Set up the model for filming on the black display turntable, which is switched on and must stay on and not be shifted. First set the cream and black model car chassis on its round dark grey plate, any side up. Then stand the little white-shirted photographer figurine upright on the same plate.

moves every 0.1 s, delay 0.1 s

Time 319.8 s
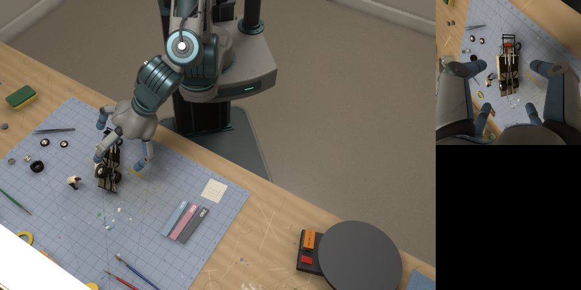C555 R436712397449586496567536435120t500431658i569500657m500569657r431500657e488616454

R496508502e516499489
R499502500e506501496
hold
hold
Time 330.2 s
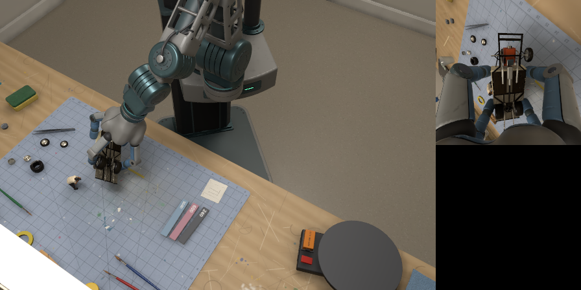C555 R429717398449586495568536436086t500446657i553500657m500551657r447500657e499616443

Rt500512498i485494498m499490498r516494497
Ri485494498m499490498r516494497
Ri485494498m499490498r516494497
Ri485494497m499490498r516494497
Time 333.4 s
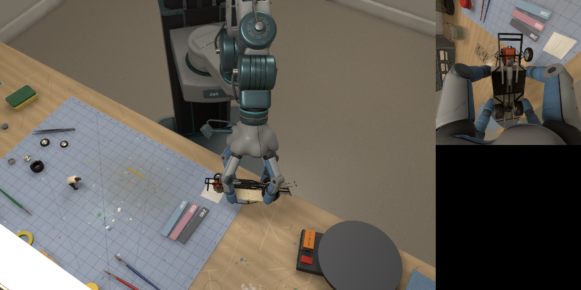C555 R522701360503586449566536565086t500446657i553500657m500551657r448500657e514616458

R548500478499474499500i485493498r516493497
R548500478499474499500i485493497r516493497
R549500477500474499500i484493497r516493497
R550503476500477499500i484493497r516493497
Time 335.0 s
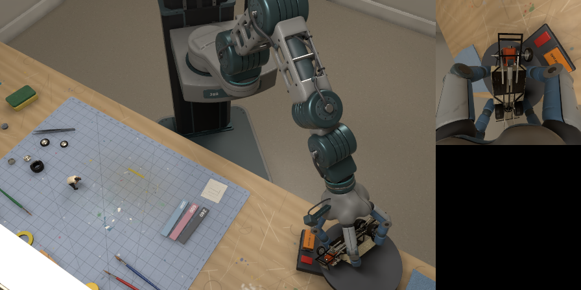C555 R575720337531586459520536591086t500446657i553500657m500551657r448500657e528626420

Ri485493498r516493497
Ri485493498r516493497
R499500500500497500500t500507499i491497499m500494499r510497499
R498501499500491500500t500501500i498499500m500499500r502499500
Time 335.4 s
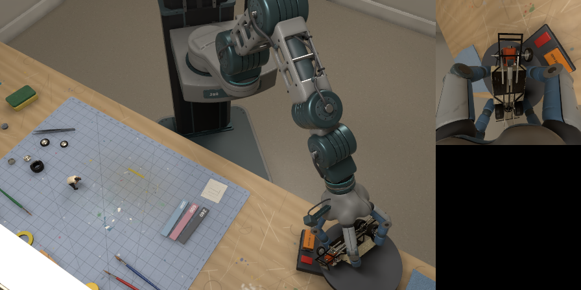C555 R575720337532586460518536591086t500446657i553500657m500551657r448500657e528626420

R496501497500487500500t500498500i502500500m500502500r498500500
R496500496500486500500t500496500i504500500m500504500r496500500
R497498497500487500500t500493500i508500500m500510500r492500500
R497496498500488500500t500484500i517500500m500520500r482500500
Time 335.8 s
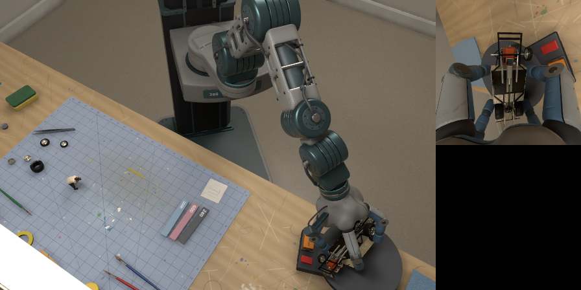C555 R573720336538586466502536593092t500442657i556500657m500554657r445500657e525628416

R496495498500489500500t500488500i515500500m500517500r486500500
R495492500500489499500t500493500i509500500m500510500r491500500
R491486501500489499500m500502500r498500500
R487477502500489500500t500501500
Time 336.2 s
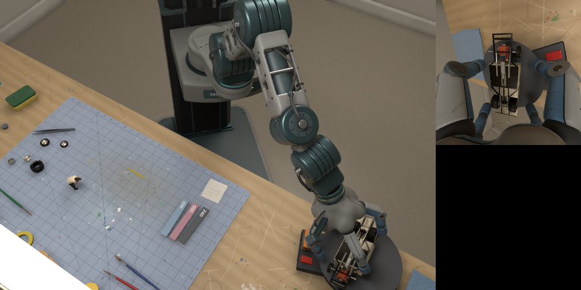C555 R571716336544586473485537592121t500430657i570500657m500570657r430500657e519628413

R484469503500490500500
R483462504501492500500e486494506
R483459505501494500500
R485459506
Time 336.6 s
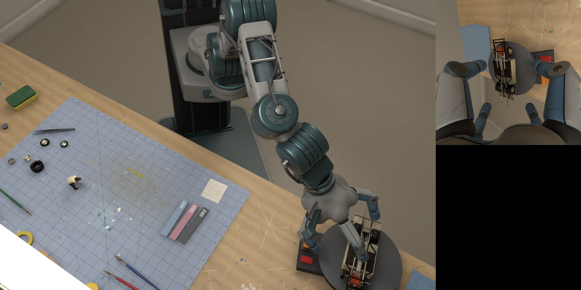C555 R564701338547586478474537589120t500431657i570500657m500570657r431500658e513625416

R488465505
R492475503
R497486502
R499494501
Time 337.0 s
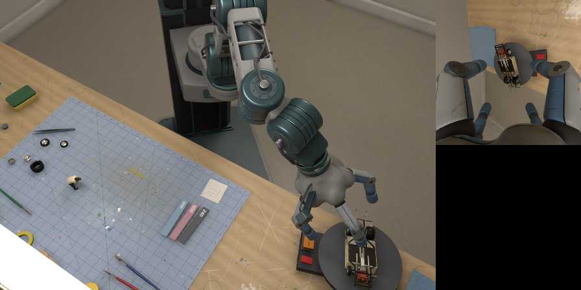C555 R561690339547586479474536589120t500431657i570500657m500570657r431500658e510624418

hold
hold
hold
hold
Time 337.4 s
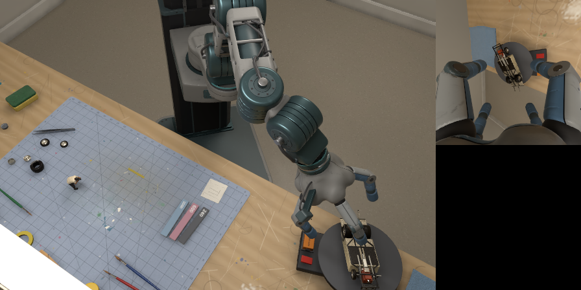C555 R561689340547586479473536589120t500431657i570500657m500570657r431500658e509624418

hold
Ri499500501
Rt500498501i503500501m500501501r496500500
Rt500492502i518500499m500508502r484500499
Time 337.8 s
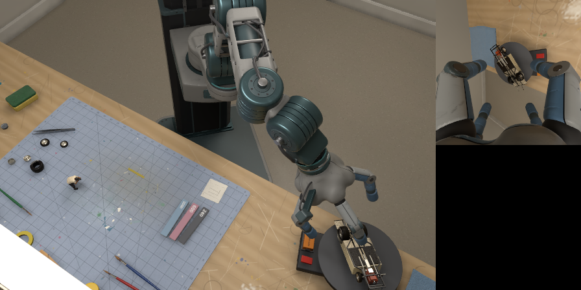C555 R561689340547586479473536589120t500431657i570500657m500570657r430500658e509624418

Rt500487502i533500494m500516501r461500491
Rt500481500i542500487m500520500r458500487
Rt500487499i538500482m500517498r461500482
Rt500489498i525500485
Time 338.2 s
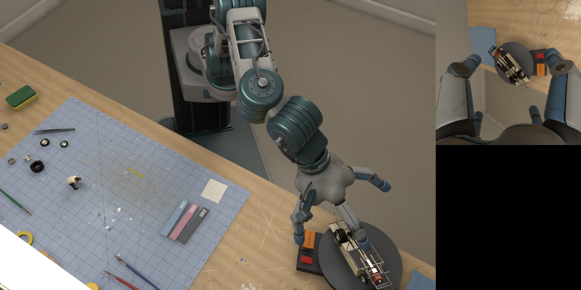C555 R561689340547586479473536589159t500411659i610500648m500589658r389500647e509624418

Rt500495499m500504499
Ri506500495r495500496
hold
R498500500t500506500m500493500
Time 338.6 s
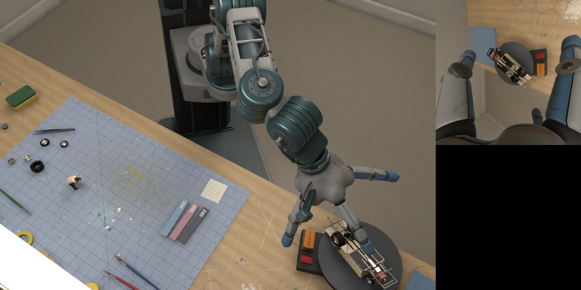C555 R561689340547586479473536589160t500406657i623500638m500593657r376500639e509624418

R490501502500501500500t500512500m500487500
R480503506500503500500t500512500m500488500
R468504510501509502500t500511500m500489500
R460505512503517504500t500511500m500488500
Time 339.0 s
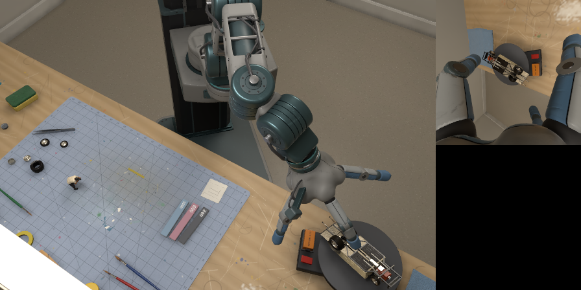C555 R553690342545586477479535591142t500420658i624500638m500580658r376500638e507621423

R457506513506526505500t500511500m500488500
R456506513508533506500t500511500m500489500
R458506513508538506500t500511500m500489500
R459506513509540505500t500511500m500488500
